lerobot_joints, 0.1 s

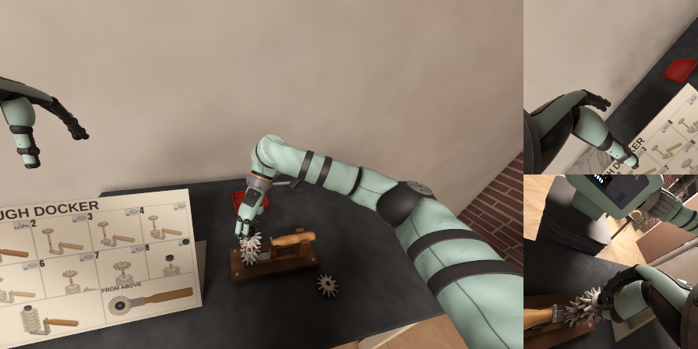R joints 89 40 -62 83 155 -107 -42, 468 -35 157, 0 0 -100, -75 67 0, 25, tips 14 21 104, 20 58 105, 6 59 105. L joints 108 87 -55 108 128 -113 85, 489 275 397, 0 0 -100, -100 0 0, 81, tips 13 10 103, 18 -89 104, 3 -90 105. Torso joints 196. Base. Camera 185 -12 532, 81 -13 -58, -14 -99 3
{"right_j1.pos": 89.1, "right_j2.pos": 40.2, "right_j3.pos": -62.2, "right_j4.pos": 82.7, "right_j5.pos": 155.4, "right_j6.pos": -107.4, "right_j7.pos": -42.4, "right_grip.pos": 31, "right_thumb_x.pos": 14.4, "right_thumb_y.pos": 20.7, "right_thumb_z.pos": 104.5, "right_index_x.pos": 20.0, "right_index_y.pos": 58.2, "right_index_z.pos": 105.0, "right_middle_x.pos": 5.7, "right_middle_y.pos": 58.7, "right_middle_z.pos": 105.4, "left_j1.pos": 108.1, "left_j2.pos": 87.2, "left_j3.pos": -54.7, "left_j4.pos": 107.8, "left_j5.pos": 128.4, "left_j6.pos": -112.6, "left_j7.pos": 84.8, "left_grip.pos": 100, "left_thumb_x.pos": 12.7, "left_thumb_y.pos": 10.3, "left_thumb_z.pos": 103.3, "left_index_x.pos": 17.8, "left_index_y.pos": -89.0, "left_index_z.pos": 104.3, "left_middle_x.pos": 3.5, "left_middle_y.pos": -89.5, "left_middle_z.pos": 105.2, "t1.pos": 195.6, "forward.pos": 0.0, "left.pos": 0.0, "turn_left.pos": 0.0}

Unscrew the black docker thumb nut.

{"right_j1.pos": 89.1, "right_j2.pos": 40.1, "right_j3.pos": -62.3, "right_j4.pos": 82.6, "right_j5.pos": 155.4, "right_j6.pos": -107.5, "right_j7.pos": -42.3, "right_grip.pos": 37, "right_thumb_x.pos": 13.4, "right_thumb_y.pos": 17.7, "right_thumb_z.pos": 104.5, "right_index_x.pos": 19.9, "right_index_y.pos": 60.8, "right_index_z.pos": 105.1, "right_middle_x.pos": 5.6, "right_middle_y.pos": 61.1, "right_middle_z.pos": 105.5, "left_j1.pos": 108.1, "left_j2.pos": 87.2, "left_j3.pos": -54.7, "left_j4.pos": 107.8, "left_j5.pos": 128.4, "left_j6.pos": -112.6, "left_j7.pos": 84.8, "left_grip.pos": 100, "left_thumb_x.pos": 12.7, "left_thumb_y.pos": 10.3, "left_thumb_z.pos": 103.3, "left_index_x.pos": 17.8, "left_index_y.pos": -89.0, "left_index_z.pos": 104.3, "left_middle_x.pos": 3.5, "left_middle_y.pos": -89.5, "left_middle_z.pos": 105.2, "t1.pos": 195.6, "forward.pos": -0.1, "left.pos": 0.0, "turn_left.pos": 0.0}
